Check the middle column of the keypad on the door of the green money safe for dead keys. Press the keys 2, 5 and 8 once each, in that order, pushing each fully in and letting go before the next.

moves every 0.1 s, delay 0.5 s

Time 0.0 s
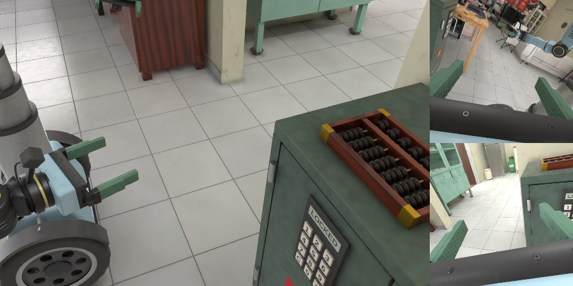C542 R459620371577509563564497423110e358595378 L431613523516507402406471483110e351592563

hold
R500501500 L500501500
R500504500e500504500 L500504500e500504500
R500509500e500510500 L500509500e500510500
R500514500e500515500 L500514500e500515500
R500517500e500518500 L500517500e500518500
R500521500e500520500 L500521500e500520500
R500525500e501522500 L500525500e501521499
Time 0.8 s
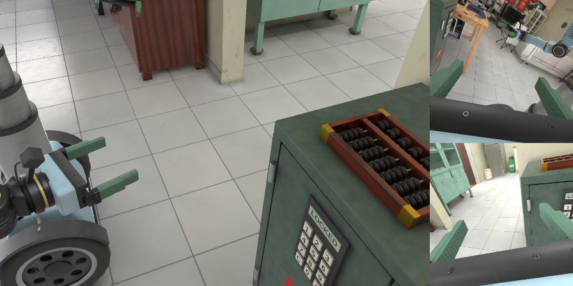C542 R459620371577509563564497423110e358595378 L431613523516507402406471482110e351592563

R500526500e502522501 L500527500e502522499
R500523500e501521500 L500523500e501521499
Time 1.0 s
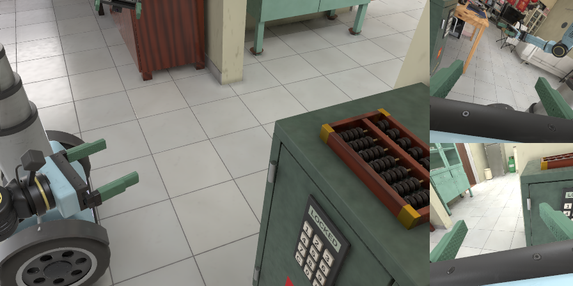C542 R459622371577509563564497423110e358597378 L431615523516507402406471483110e351594563

R500521500e500520500 L500520500e500520500
R500521500e500520500 L500520500e500520500
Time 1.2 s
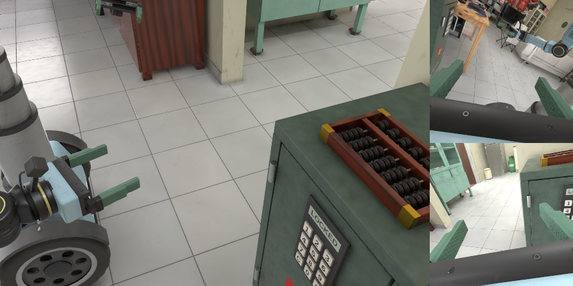C542 R459626371577509563564497423110e358601378 L431619523516507402406471483110e351598563

R500520500e500520500 L500520500e500520500
R500520500e500520500 L500520500e500520500
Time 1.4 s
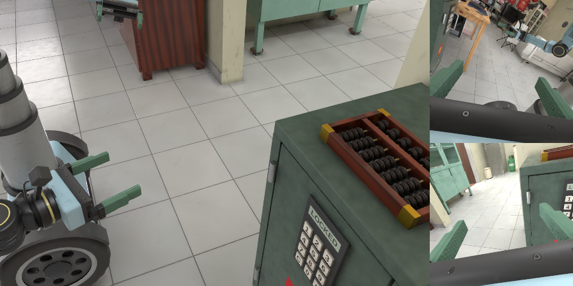C542 R459631371577509563564497423110e359606378 L431624523516506402406471482110e351603563

R500519500e499520500 L500519500e500520500
R500519500e499520500 L500519500e500520501
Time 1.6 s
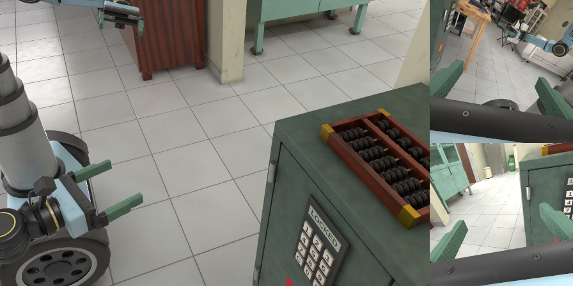C542 R459636371577509563564497423110e359610378 L431629523516506402406471483110e351607563

R500520500e500520500 L500521500e500520500
R500521500e500520500 L500521500e500520500
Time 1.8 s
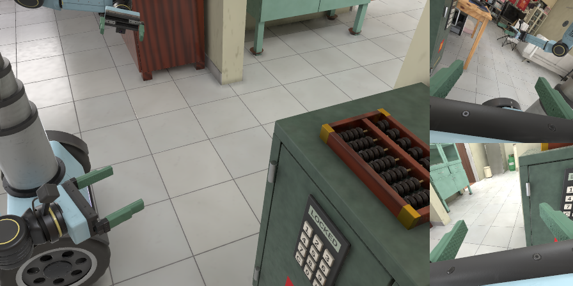C542 R459641371577509563564497423110e359615378 L431634523516506402406471483110e351612563

R500520500e500520500 L500519500e500520500
R500519500e500520500 L500519500e499520500
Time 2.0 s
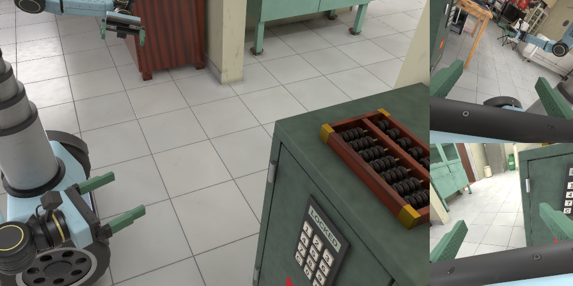C542 R459645371577509563564497423110e359619378 L431638523516506402406471483110e351616563

R500520500e500520500 L500521500e500520500
R500520500e500520500 L500520500e500520500
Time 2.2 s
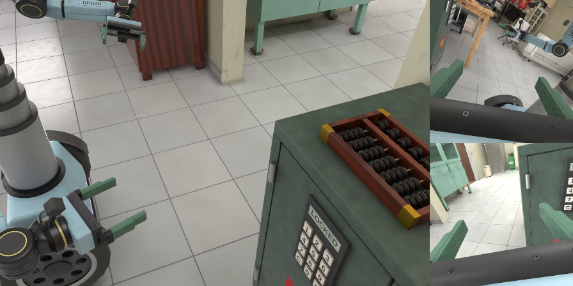C542 R459649371577509563564497423110e359623378 L431642523516506402406471483110e351620563

R500519500e500520500 L500519500e500520500
R500520500e500520500 L500520500e500520500
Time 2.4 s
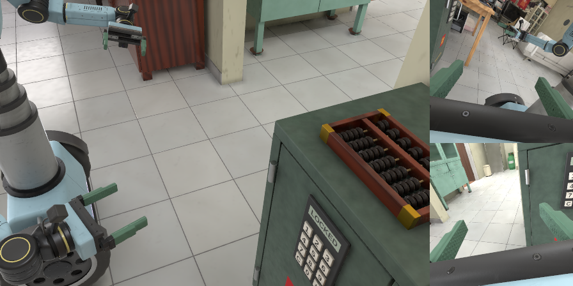C542 R459654371577509563564497423110e359628378 L431647523516506402406471482110e351625563

R500521500e500520500 L500521500e500520500
R500520500e500520500 L500520500e500520500
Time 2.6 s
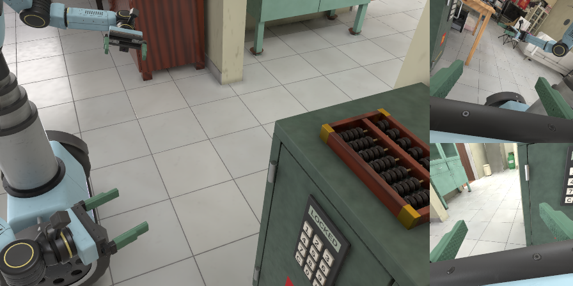C542 R459658371577509563564497423110e359632378 L431651523516507402406471483110e351629563

R500519500e500520500 L500519500e500520500
R500519500e499520500 L500519500e499520500
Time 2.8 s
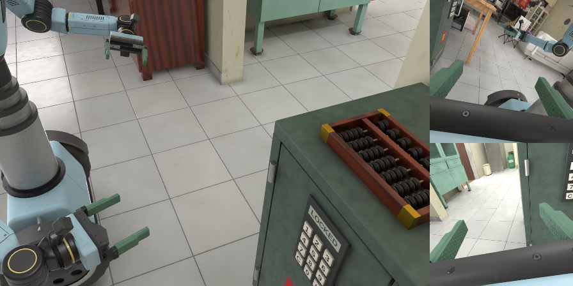C542 R459662371577509563564497423110e359637378 L431655523516506402406471482110e351633563

R500519500e499520500 L500519500e499520500
R500520500e500520500 L500520500e500520500
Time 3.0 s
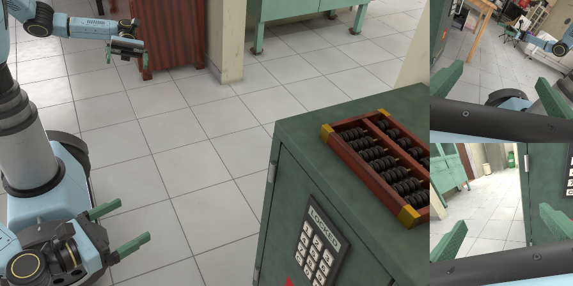C542 R459667371577509563564497423110e359641378 L431660523516507402406471483110e351638563

R500521500e500520500 L500521500e500520500
R500520500e500520500 L500520500e500520500
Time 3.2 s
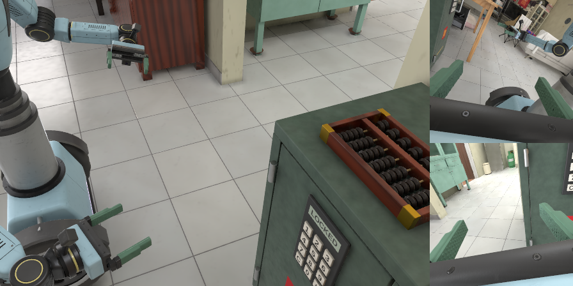C542 R459671371577509563564497423110e359645378 L431664523516506402406471483110e351642563

R500518500e499520499 L500517500e499520501
R500514500e497519499 L500513500e498520502
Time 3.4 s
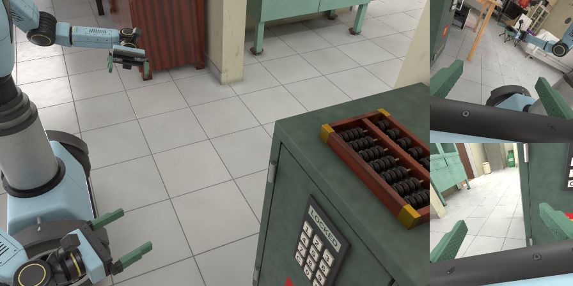C542 R459675371577509563564497423110e359650378 L431668523516506402406471483110e351646563

R500509500e498513499 L500509500e498514501
R500504500e499506500 L500505500e500505501
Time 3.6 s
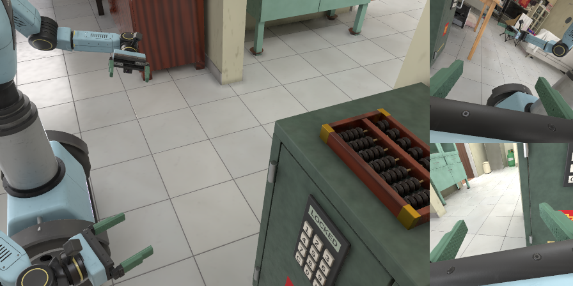C542 R459679371577509563564497423110e359654378 L431673523516507402406471482110e351651563

hold
hold
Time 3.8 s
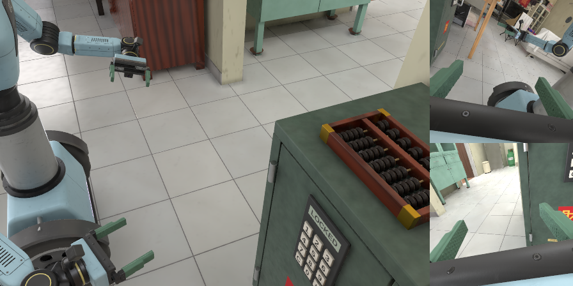C542 R459684371577509563564497423110e359658378 L431677523516506402406471483110e351655563

hold
R510495496500503502460 L500500500
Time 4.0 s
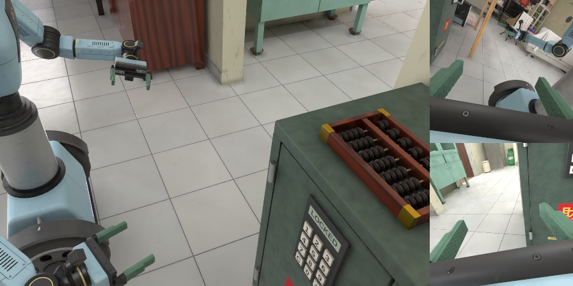C542 R459687371577509563564497423110e358662378 L431680523516507402406471483110e351660563

R522490491499507504460
R534485486499510505460
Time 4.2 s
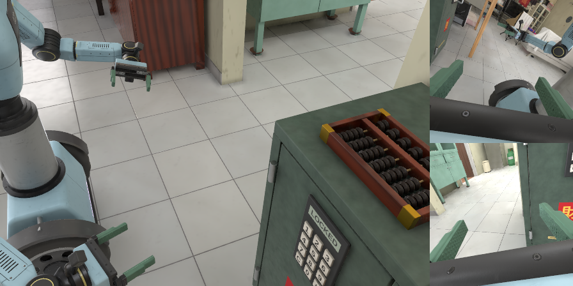C542 R459688371577509563564497423110e358664378 L431681523516506402406471483110e351661564

R542482483498513506460
R546480482498514507460
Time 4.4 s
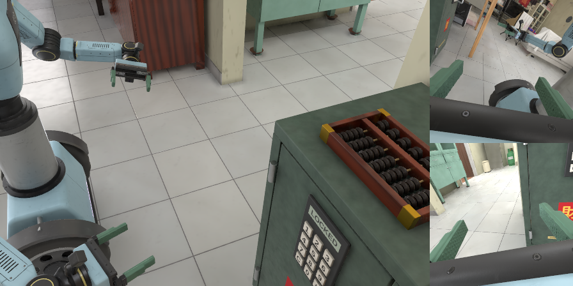C542 R459688371577509563564497423110e358664378 L431681523516506402406471483110e351661564

R546480482499515508460
R547481483499515508460
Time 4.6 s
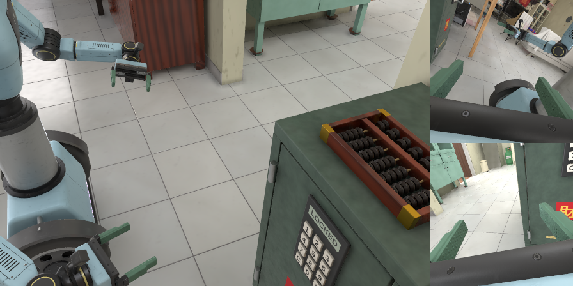C542 R462687370579510561561498421103e358664377 L431681523516506402406471483110e351661564

R547482483498515507462
R547483484498515508500
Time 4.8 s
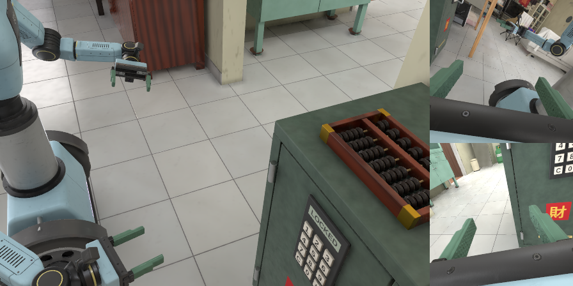C542 R470683367583514554555500416074e361664375 L431681523516507402406471483110e351661564

R548484485498515508500e536485479
R548485487498515507500e542489489
